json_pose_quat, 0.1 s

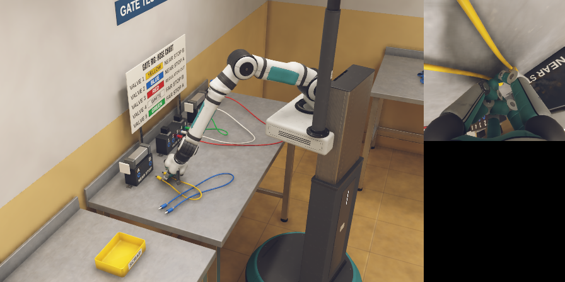R 522 435 865, 54 -8 -84, 83 -13 55, 24, tips 0 25 107, 10 -2 145, -16 -19 79, 5 -10 125, -10 -2 145. Base. Camera -714 1765 2131, 51 -69 -52, -80 -60 0
{"arm": {"position": [0.522, 0.435, 0.865], "rotation": [0.217, 0.728, 0.624, 0.186], "gripper": 0.024, "thumb": [0.000, 0.025, 0.107], "index": [0.010, -0.002, 0.145], "middle": [-0.016, -0.019, 0.079], "ring": [0.005, -0.010, 0.125], "little": [-0.010, -0.002, 0.145]}, "base": [0.000, 0.000, 0.000]}

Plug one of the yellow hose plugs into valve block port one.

{"arm": {"gripper": 0.031, "thumb": [0.000, 0.028, 0.100], "index": [-0.003, -0.002, 0.137], "middle": [-0.012, -0.017, 0.093], "ring": [0.012, -0.018, 0.110], "little": [0.003, -0.001, 0.137]}}
